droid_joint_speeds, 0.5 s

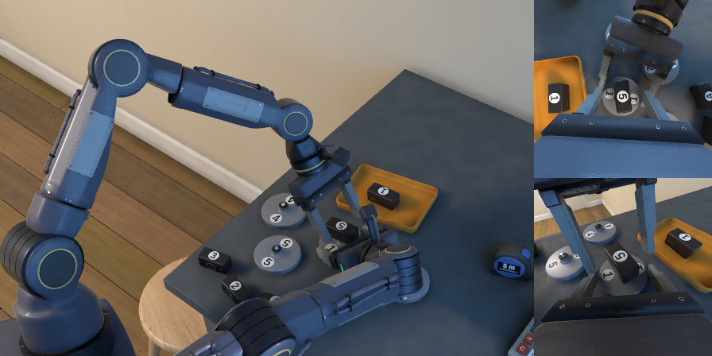R joints -22 92 -4 26 48 69 79, 584 248 888, -22 82 -52, 96 26 0, 89. L joints 30 40 24 83 -9 45 -68, 581 257 933, 26 -42 -87, -84 -54 0, 73. Torso joints 524. Camera 357 -824 2162, 7 71 -70, 97 -20 -11

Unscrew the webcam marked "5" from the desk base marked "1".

[0.00, 0.00, 0.00, 0.01, 0.00, 0.00, 0.00, 0.33, -0.13, 0.55, 0.22, -0.97, -0.31, 1.28, -1.34, 0.33, 0.000]
